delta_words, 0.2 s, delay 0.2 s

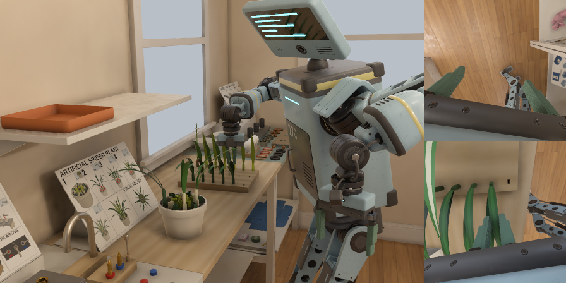R 74 533 1777, 1 100 1, 99 -1 -14, 16. L 292 459 886, 1 100 -2, -71 2 71, 110. Base. Camera 686, 0 24 97, 100 2 0

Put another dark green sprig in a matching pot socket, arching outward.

R up 4 close 7 B500500500
